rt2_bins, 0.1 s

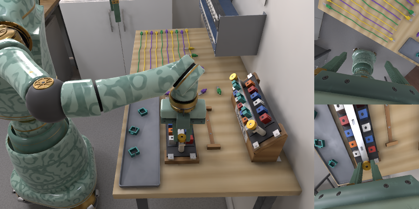R 532 -530 84, 0 0 -100, 95 -32 0, 23. L 457 49 228, 0 0 -100, 0 -100 0, 110. Camera 360 -968 625, 18 72 -67, 96 -27 -4

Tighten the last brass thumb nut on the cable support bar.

0 128 128 128 128 128 128 255 128 128 128 128 128 128 0
